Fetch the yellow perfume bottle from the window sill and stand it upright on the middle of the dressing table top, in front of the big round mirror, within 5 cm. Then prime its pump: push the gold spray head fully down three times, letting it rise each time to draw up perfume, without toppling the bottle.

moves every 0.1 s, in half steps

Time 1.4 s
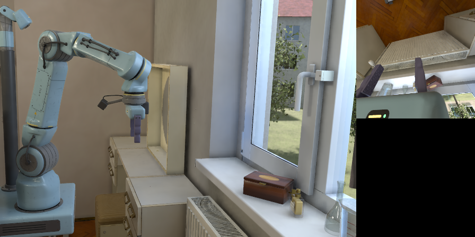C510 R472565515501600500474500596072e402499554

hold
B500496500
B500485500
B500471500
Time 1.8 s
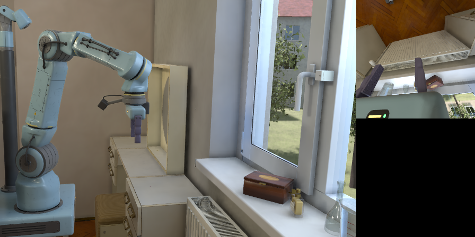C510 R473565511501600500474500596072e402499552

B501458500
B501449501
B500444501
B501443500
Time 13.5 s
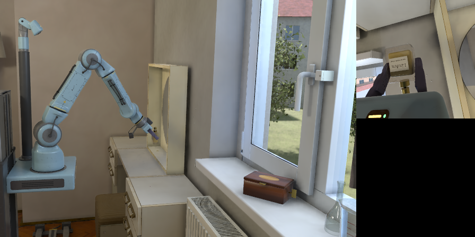C510 R475611724569570518475500597049e395511693

B499538500
B499532500
B500526500
B500520500
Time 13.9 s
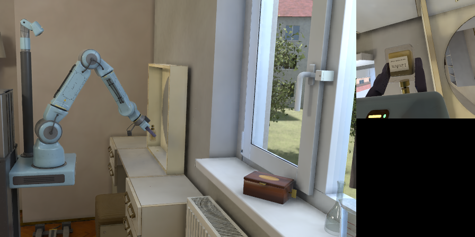C510 R472611737569570518475500597049e391511707

B499514499
B499508499
hold
hold
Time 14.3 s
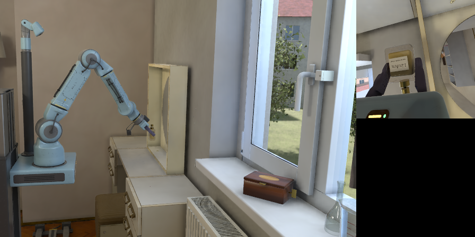C510 R470611742569570518475500597049e389511711

hold
hold
R493508519
R487518539
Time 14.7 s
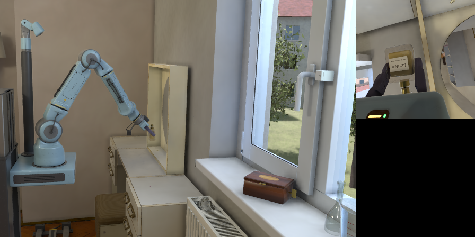C510 R470611743569570518475500597049e390511712

R481530562
R476538575
R474540585
R473542588
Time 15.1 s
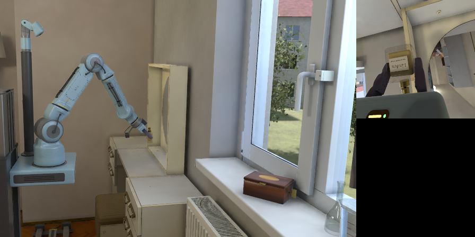C510 R465619759569570518475500597049e390516725

R472542586
R470542587
R473542588
R473542588e484544569
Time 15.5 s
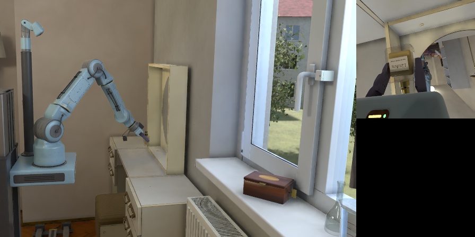C510 R459627776569570518475500597049e386525742

R472542586e480546567
R472540586500498500500
R471542589
R472542586
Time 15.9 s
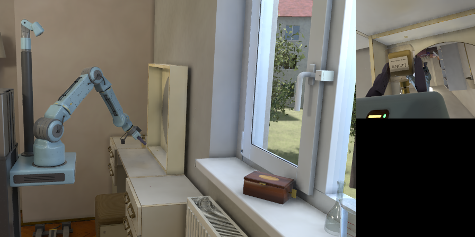C510 R453637795568571518474500597049e381536757

R472542586
R474540585
R475544583
R477546577
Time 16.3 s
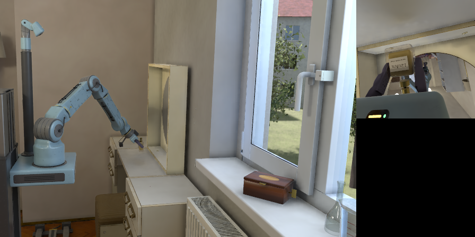C510 R447647815568571518474500597049e376549769

R480554565
R483560548
R492552526
R498540510
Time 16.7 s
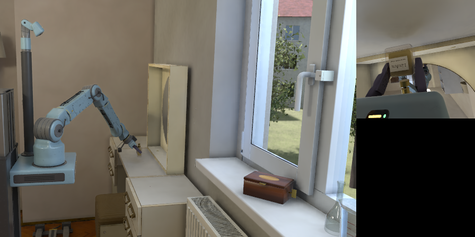C510 R443659827568571518474500597049e376562776

R500520500
hold
hold
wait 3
R500502500
